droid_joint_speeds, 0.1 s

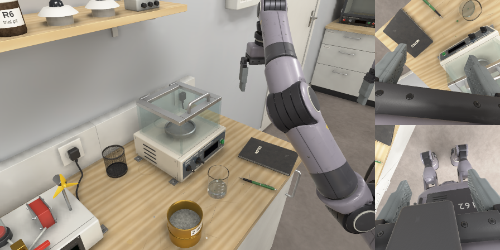R joints 145 -2 -102 64 146 -104 67, 340 28 332, 0 0 -100, 0 -100 0, 94. L joints -12 144 31 66 138 -116 8, 370 396 380, 0 0 -100, 0 100 0, 94. Torso joints 283. Camera -318 659 708, 83 -6 -55, -7 -100 -1

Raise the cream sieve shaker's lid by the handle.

[-0.02, 0.02, 0.02, 0.05, -0.02, 0.02, 0.02, 0.00, 0.02, -0.01, -0.01, 0.02, 0.00, 0.01, 0.00, 0.00, 0.085]
